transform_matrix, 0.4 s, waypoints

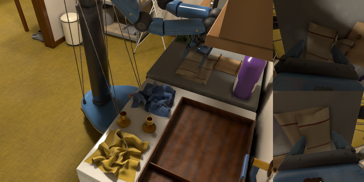R 569 -62 906, -23 1 -97, -97 1 23, 88. L 572 62 907, -22 0 -98, 98 -1 -22, 94. Base. Camera 757 -1108 1610, -33 66 -67, 89 45 0
right matrix: -0.012 -0.974 -0.227 0.569 -1.000 0.011 0.005 -0.062 -0.003 0.227 -0.974 0.906; gripper: 0.088
left matrix: 0.008 0.975 -0.221 0.572 1.000 -0.008 0.002 0.062 0.001 -0.221 -0.975 0.907; gripper: 0.094
base: 0.000 0.000 0.000

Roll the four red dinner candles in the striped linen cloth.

right matrix: -0.012 -0.970 -0.244 0.568 -1.000 0.012 0.003 -0.062 0.000 0.244 -0.970 0.907; gripper: 0.094
left matrix: 0.008 0.971 -0.240 0.571 1.000 -0.008 0.002 0.061 0.000 -0.240 -0.971 0.907
